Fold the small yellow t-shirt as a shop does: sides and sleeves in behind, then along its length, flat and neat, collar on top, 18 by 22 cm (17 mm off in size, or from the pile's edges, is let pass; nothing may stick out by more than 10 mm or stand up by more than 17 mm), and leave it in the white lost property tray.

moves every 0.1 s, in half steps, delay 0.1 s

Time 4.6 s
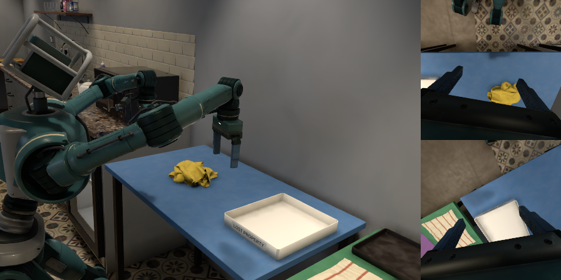C518 R515604509500600500460500592110e473561447 L443610582501600500460501591110e390575632

hold
B504502503
B514507511
B527513523
B540520533
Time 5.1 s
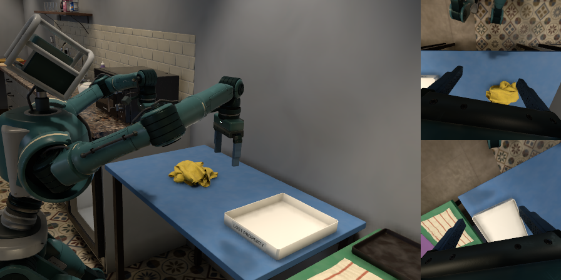C518 R517603514500600500458500591110e475561450 L444610585501600500458500591110e390575634

B549525540
B555529545
B554529545
B551527543
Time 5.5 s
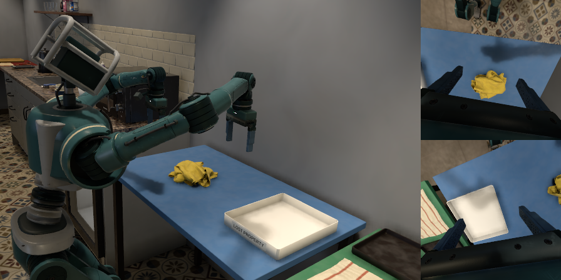C518 R530604550500600500448500585110e494561478 L449610612501600500447501585110e389575652

B544523537
B534517529
B521510518
hold
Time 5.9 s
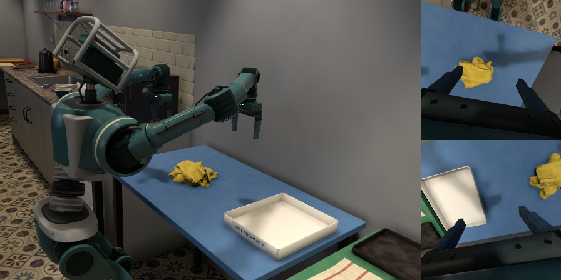C518 R537604581500600500440500580110e509561509 L450611635501600500439501579110e386575670

hold
hold
hold
hold
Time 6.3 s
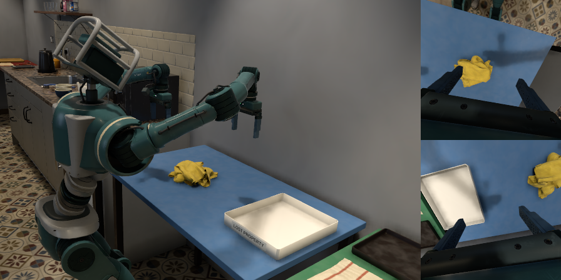C518 R537604582500600500439500579110e511561512 L449610635501600500439501579110e386575672

hold
hold
L507506499500492500500
L517514497500484500495
L527522496500476500500
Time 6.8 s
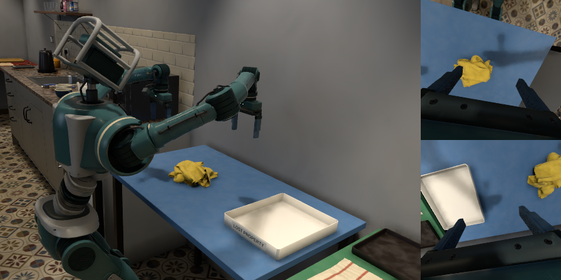C518 R537604582500600500439500579110e511561512 L450611635501600500437501578110e386575672

L533528496500470500497
L534530495500468500500
L534528495500466500497
L535528496500466500500
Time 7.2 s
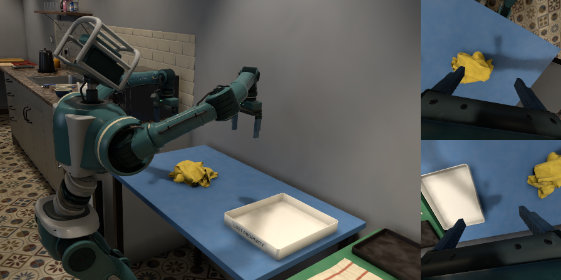C518 R537604582500600500439500579110e511561512 L456616635501600500423501564102e391576671

L535530496500466500497
L535530496501468499500
L535528493501468499497
L535528493500466500500
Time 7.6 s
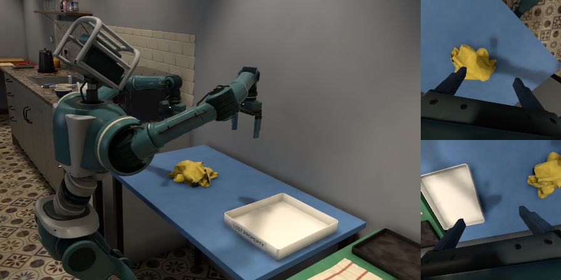C518 R537604582500600500439500579110e511561512 L463622634501600500410501544096e397578669

L535530493500466500497e530500488
L535530496500466500500
L535528496501466499497
L534528495500468500500
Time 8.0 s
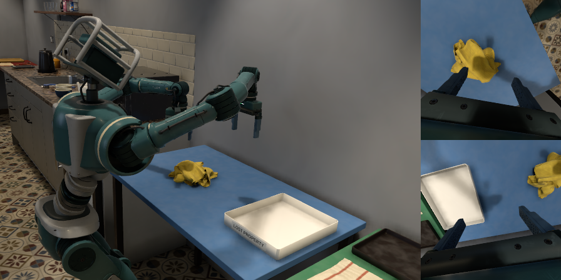C518 R537604582500600500439500579110e511561512 L471628632500600500402500520090e404579667

L535530493500468500497
L535530496500466500500
L537528495501466499497
L534528495501468499500
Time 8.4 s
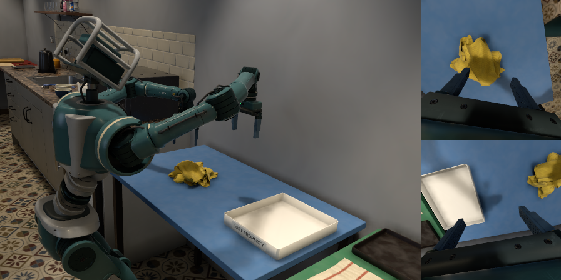C518 R537604582500600500439500579110e511561512 L478634631500600500400500496084e410581664

L534530495500468500497
L534528495500468500500
L535528493500468500497
L534528495501466499500
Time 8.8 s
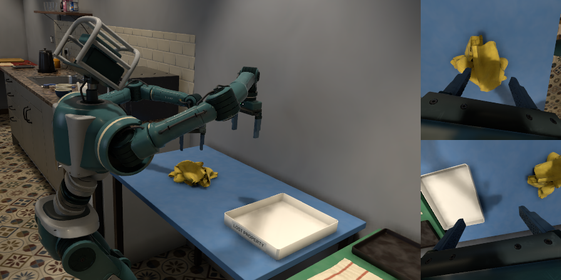C518 R537604582500600500439500579110e511561512 L486640630500600500404500473078e417584661

L535530496501466499496
L537528495501466499500
L535528493500468500500
L527522496499474499500
